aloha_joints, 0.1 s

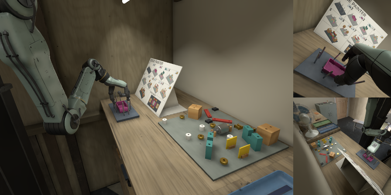R joints -78 6 115 -35 -97 49, 290 441 906, 6 2 -100, 96 28 6, 42, tips 19 14 149, 19 98 150, 8 52 90, -13 49 80. Torso joints 668. Base. Camera 383 -501 1277, 6 93 -37, 99 -9 -7
[-1.353, 0.105, 2.013, -0.608, -1.696, 0.855, 0.36, 0.019, 0.014, 0.149, 0.019, 0.098, 0.150, 0.008, 0.052, 0.090, -0.013, 0.049, 0.080, 0.668, 0.000, 0.000, 0.000]

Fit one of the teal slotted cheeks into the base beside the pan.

[-1.353, 0.113, 2.026, -0.610, -1.713, 0.844, 0.37, 0.019, 0.013, 0.149, 0.019, 0.098, 0.150, 0.008, 0.052, 0.089, -0.013, 0.049, 0.079, 0.669, 0.000, 0.000, 0.000]
